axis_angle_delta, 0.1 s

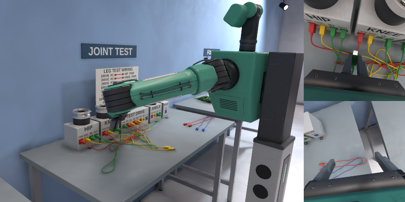R 554 -499 294, 38 0 -93, 0 -100 0, 110. L 563 383 101, 33 6 -94, 16 -99 -1, 14. Camera -417 1121 537, 67 -71 -22, -72 -70 4

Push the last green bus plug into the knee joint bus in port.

right position: 0.0 0.0 0.0; rotation: 0.93 -0.22 0.29 0.1
left position: 0.7 -5.8 -1.2; rotation: 0.14 0.43 -0.89 1.0; gripper: 0.0
